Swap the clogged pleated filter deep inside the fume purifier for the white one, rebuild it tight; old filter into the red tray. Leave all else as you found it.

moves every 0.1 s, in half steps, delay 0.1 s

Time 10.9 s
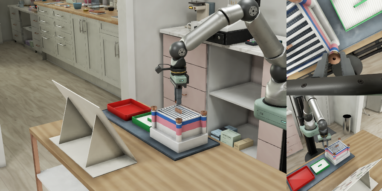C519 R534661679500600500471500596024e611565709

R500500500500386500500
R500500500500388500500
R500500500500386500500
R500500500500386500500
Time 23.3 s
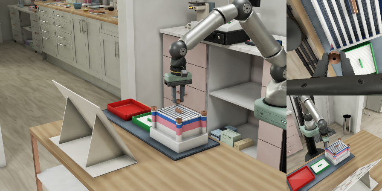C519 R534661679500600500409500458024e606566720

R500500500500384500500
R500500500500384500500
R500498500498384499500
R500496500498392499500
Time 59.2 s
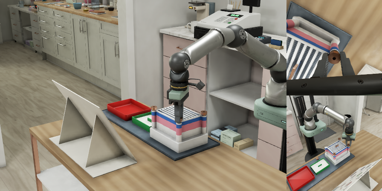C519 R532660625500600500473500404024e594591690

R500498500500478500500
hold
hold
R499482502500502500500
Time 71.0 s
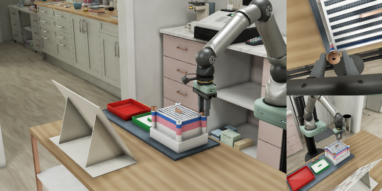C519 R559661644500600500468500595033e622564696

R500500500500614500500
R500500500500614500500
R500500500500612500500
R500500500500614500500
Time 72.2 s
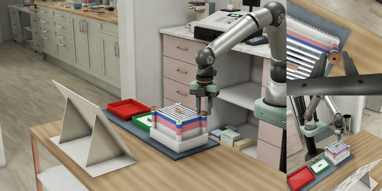C519 R559661644500600500590500456033e632566682

R500500500500408500500
R500500500500388500500
R500500500500386500500
R500500500500386500500
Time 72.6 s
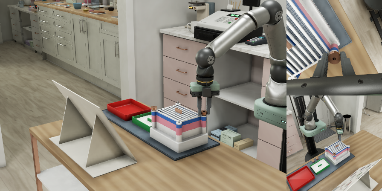C519 R559661644500600500597500522025e630565686

R500500500500386500500
R500500500500386500500
R500500500500386500500
R500500500501386498500
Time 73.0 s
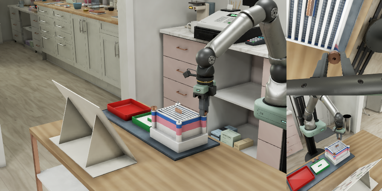C519 R559661644499600500546500589025e626564691

R500500500501386498500
R500500500500388500500
R500500500500386500500
R500500500500386500500
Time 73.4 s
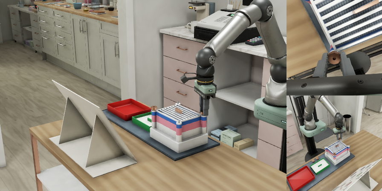C519 R559661644499600500463500593025e622564695

R500500500500386500500
R500500500500386500500
R500500500500386500500
R500500500500386500500
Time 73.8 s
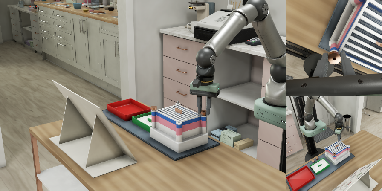C519 R559661644499600500405499531025e619564700

R500500500500386500500
R500500500500388500500
R500500500501386498500
R500500500500386500500
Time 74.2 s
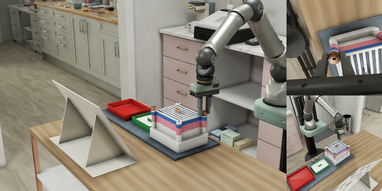C519 R559661644500600500415500448025e615564704

R500500500500386500500
R500500500500386500500
R500500500500386500500
R500498500500386500500
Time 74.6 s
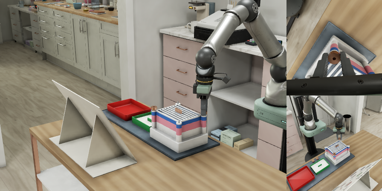C519 R559661644500600500485500401025e610566709

R500496500500394500500
R500496500500436500500
R500496500500478500500
hold
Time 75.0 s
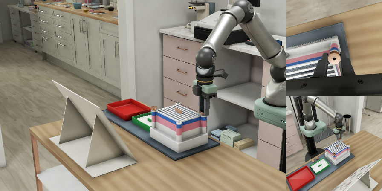C519 R559661644500600500544500410025e606568713

hold
R500498500500548500510
R500500500500598500508
R500500500500616500500
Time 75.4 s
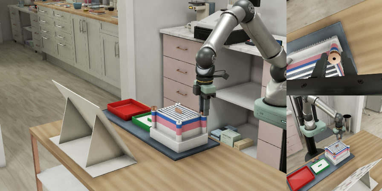C519 R559661644500600500521500402034e607567712

R500502500500616500500
R500502500500614500500
R500500500500616500500
R499500502500616500500
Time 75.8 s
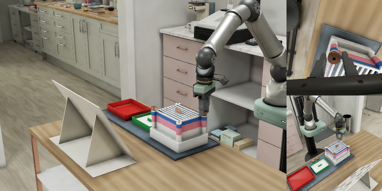C519 R559661644500600500438500421033e612565707

R499500502500614500500
R500500500501616498500
R500500500501616498500
R500500500502616501500
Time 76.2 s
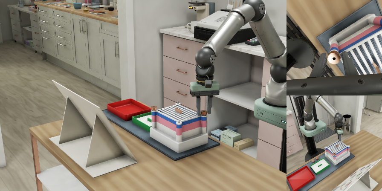C519 R559661644500600500400500498033e616564702

R502500501502616501500
R500502500500616500500
R500502500500614500500
R500500500500614500500
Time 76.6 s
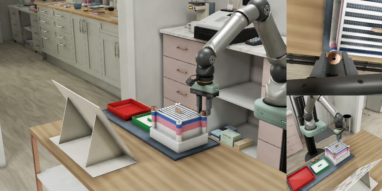C519 R558661644500600500435500576033e620564698

R500500500500616500500
R500500500500616500500
R500500500500614500500
R500500500500614500500
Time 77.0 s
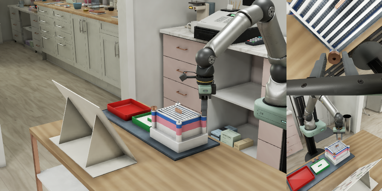C519 R559661644500600500517500599033e624564693

R500500500502616501500
R500500500502616501500
R500500500500616500500
R500500500500616500500
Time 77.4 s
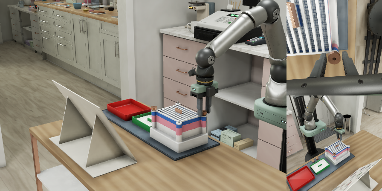C519 R559661644500600501587500550033e627565688

R500500500500616500500
R500500500499614502500
R500500500499606502500
R500500500500566500500
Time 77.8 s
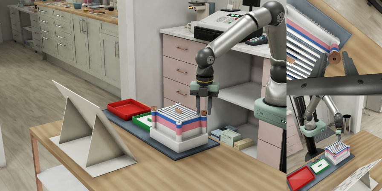C519 R559661644500600500594500466033e631566684

R500500500500516500467
R500500500500456500500
R500500500500406500500
R500500500500386500500
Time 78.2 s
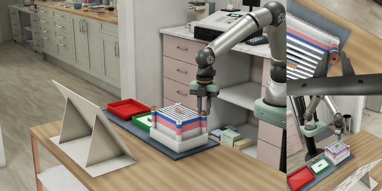C519 R559661644500600500596500470024e632566683

R500500500500384500500
R500500500500384500500
R500500500500384500500
R500500500500384500500
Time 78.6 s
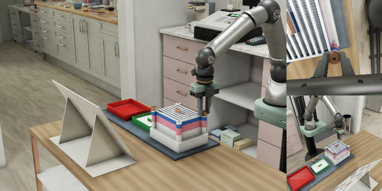C519 R559661644500600500583500555024e628565688

R500500500500386500500
R500500500500386500500
R500500500500384500500
R500500500500384500500
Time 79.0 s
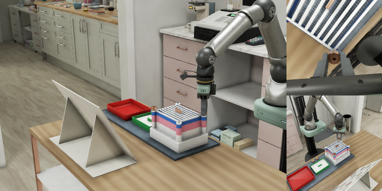C519 R559661644500600500511500599024e624564693

R500500500500384500500
R500500500500384500500
R500500500500384500500
R500500500500386500500
